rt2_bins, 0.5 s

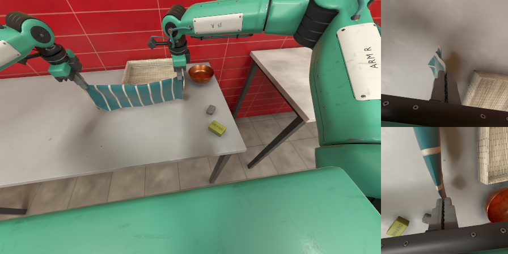R 659 -39 197, 15 0 -99, 99 1 15, 2. L 653 364 200, 16 0 -99, 99 2 16, 2. Base. Head -9 54. Camera 128 -10 551, 57 -9 -82, -15 -99 0

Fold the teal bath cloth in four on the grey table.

0 128 128 128 128 128 128 255 142 126 180 128 128 128 249 128 128 128 128 128
